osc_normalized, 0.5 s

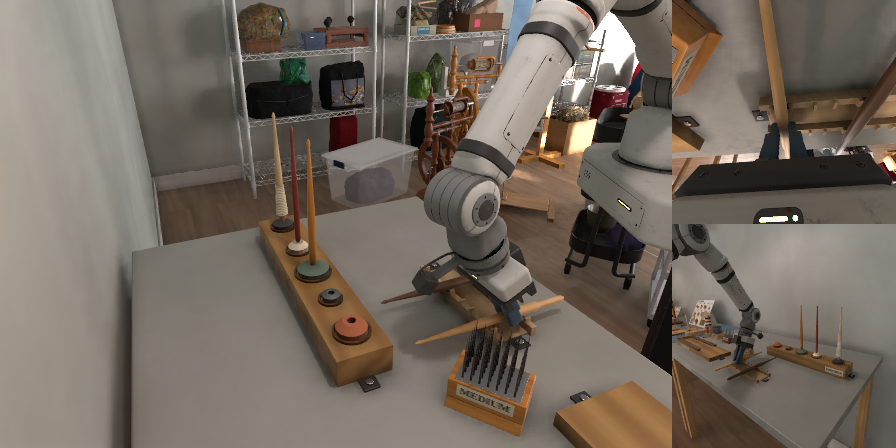R 438 353 831, -42 -19 -88, 42 -91 0, 12. Camera 651 905 1258, 6 -89 -45, -100 -5 -3

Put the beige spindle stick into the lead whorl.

[0.280, -0.004, 0.265, 0.245, -0.365, -0.032, 1.00]
